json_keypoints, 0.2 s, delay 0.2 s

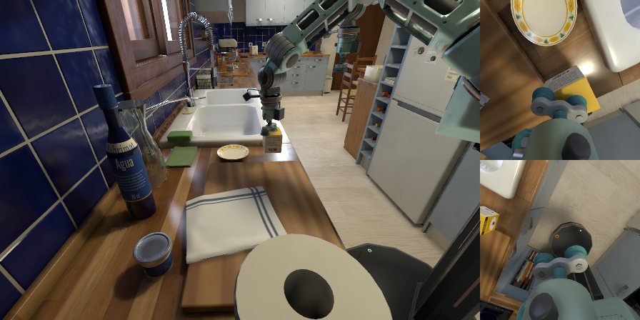R 457 39 287, 0 0 -100, 0 -100 0, 40. L 553 323 107, 0 -1 -100, 0 -100 1, 0. Camera 136 896 410, 61 -62 -50, -72 -69 -2
{"right": {"points": [457.1, 39.0, 406.9, 456.9, 69.0, 287.0, 456.9, 9.0, 286.9]}, "left": {"points": [552.7, 324.2, 227.1, 552.8, 313.3, 107.2, 552.7, 333.3, 107.0]}}

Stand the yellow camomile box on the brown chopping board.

{"right": {"points": [457.0, 39.2, 406.9, 457.0, 69.2, 286.9, 456.9, 9.2, 286.9]}, "left": {"points": [552.1, 334.9, 238.0, 551.9, 325.2, 118.0, 551.9, 345.2, 118.0]}}
